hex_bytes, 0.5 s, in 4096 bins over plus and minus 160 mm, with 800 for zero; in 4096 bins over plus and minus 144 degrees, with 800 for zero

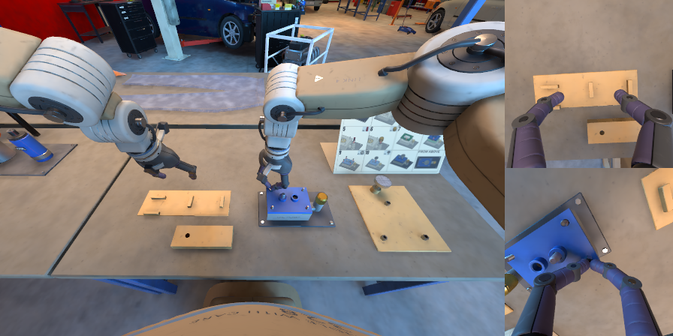R 61 433 310, 0 100 0, -84 0 54, 0, tips 0 -7 144, 0 9 145. L -215 375 305, 0 95 31, 100 0 -2, 72, tips 0 45 146, 0 -44 147. Base. Head 0 48. Camera 518, 0 75 67, 100 0 0

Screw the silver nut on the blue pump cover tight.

8057FD7FA7FF800803D728006528B7800A1D9188008008008008008006F1800800800800800800800800800800800
